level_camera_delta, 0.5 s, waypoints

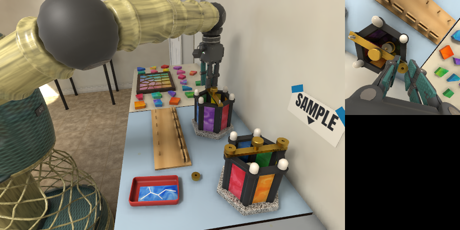R 129 305 722, 0 100 0, -39 0 92, 23. Camera 480, -3 53 85, 100 5 0

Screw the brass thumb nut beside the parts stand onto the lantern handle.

R499500500500621499492
